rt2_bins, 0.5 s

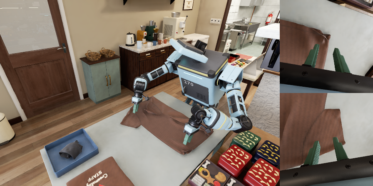R 622 -181 895, 30 7 -95, 86 42 30, 33. L 579 272 896, 27 0 -96, 96 0 27, 36. Base. Camera 1243 579 1649, -57 -64 -51, -75 66 0

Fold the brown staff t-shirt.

0 129 129 111 127 126 128 178 129 128 110 128 125 128 172 128 128 128
